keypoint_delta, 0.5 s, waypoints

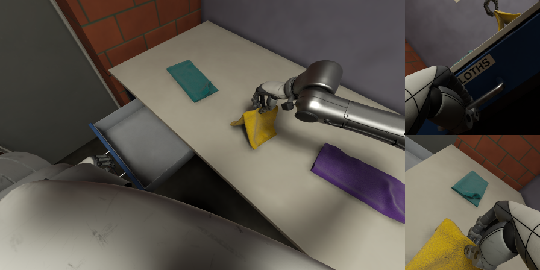R 217 488 414, 0 100 0, -56 0 83, 2, tips 18 48 131, 24 66 135, 7 65 135, -11 61 132. L -403 713 275, 38 85 37, -60 53 -60, 0, tips 19 -50 131, 18 -59 135, 5 -55 133, -11 -58 132. Base. Head 22 58. Camera 1431, 0 85 53, 100 0 0

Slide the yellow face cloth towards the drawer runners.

R481464498497500503501501495t502523488i498481492m499491496r500500500 L499499499501499501501499501t502477488i503519492m500503498r500504498
